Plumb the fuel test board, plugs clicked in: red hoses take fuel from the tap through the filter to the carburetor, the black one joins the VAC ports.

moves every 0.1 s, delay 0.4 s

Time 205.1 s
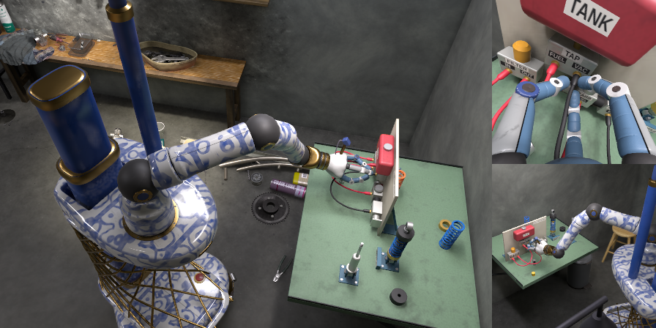C550 R604791477595529490486514402019t500482646i515508646m485509646e512707446

R493489495t500486500i512507500m487507500
R486482493501500501500t500483500i515509500m484509500
R480475492502500503500t500483500i516509500m484509500
R476472495503499505500
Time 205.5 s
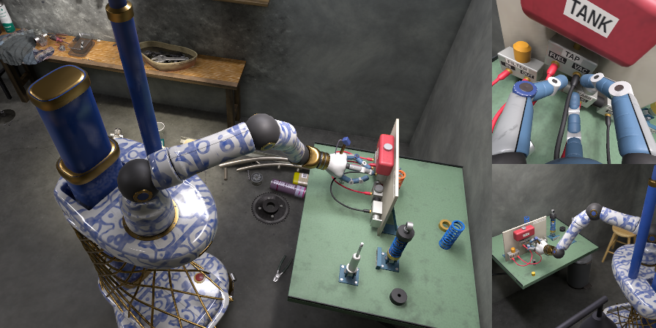C550 R604790477595529491486514402023t500480646i517510647m483510647e512707446

R473472499504499506500
R470475504505499507500
R469477507505498509500
R468479509505498509500
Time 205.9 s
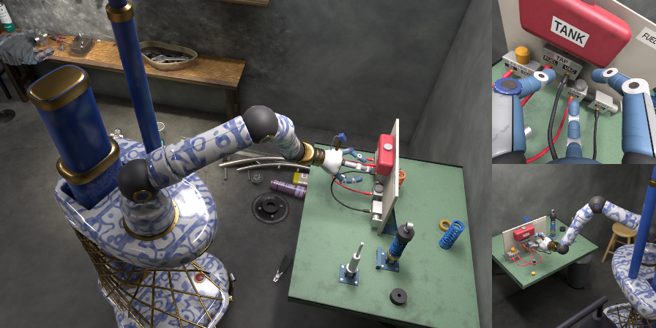C550 R597782475594532492486515402061t500461647i533519647m467519647e510697443

R470482508504499509500
R477488507503500507500
R485492505502500505500
hold
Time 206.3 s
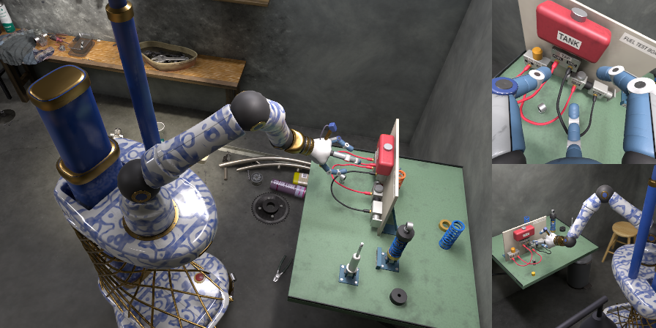C550 R582770478590543498488522403070t500457647i537521647m463521647e502677437

R498499501
hold
hold
hold
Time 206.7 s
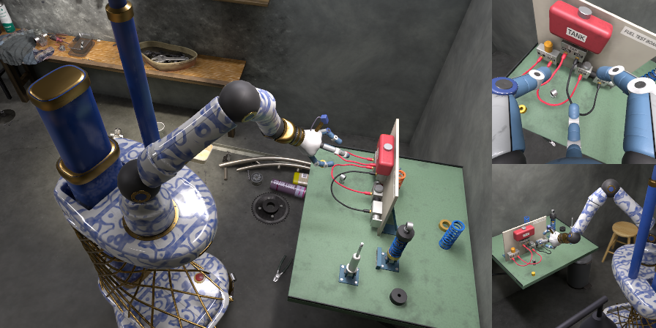C550 R575767480587550500486524404070t500457647i537521647m463521647e497671436

hold
hold
hold
hold
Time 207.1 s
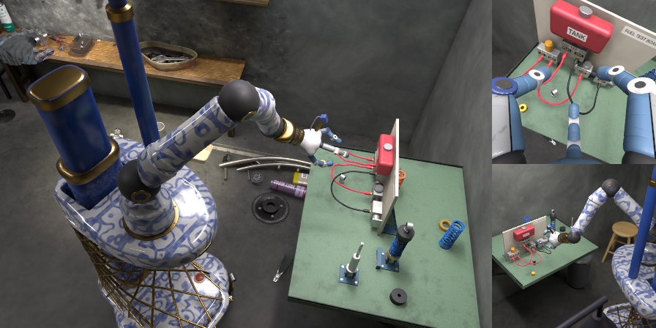C550 R575767480587550500486524404070t500457647i537521647m463521647e497671436

hold
hold
hold
hold
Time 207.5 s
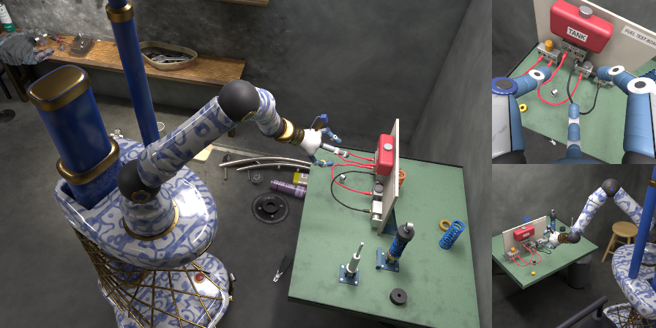C550 R575767480587550500486524404070t500457647i537521647m463521647e497671436

done
